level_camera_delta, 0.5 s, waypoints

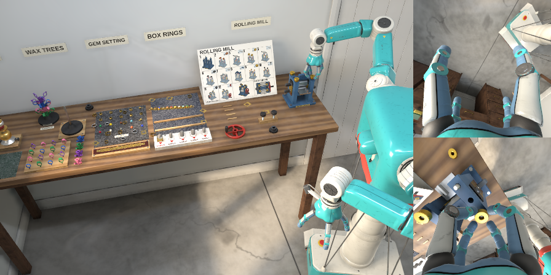R 499 1076 1647, 2 100 0, 31 -1 -95, 28, tips 0 -20 121, 21 0 122, 0 21 122, -22 0 122. L 324 1025 692, -1 100 0, 13 0 99, 126, tips 0 73 123, 73 0 123, 0 -73 123, -73 0 123. Base. Camera 1252, -3 67 74, 100 5 0

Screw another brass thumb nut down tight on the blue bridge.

R500500500497374500506t500497502i503500500m500503501r498500501 L500500500 B500500500
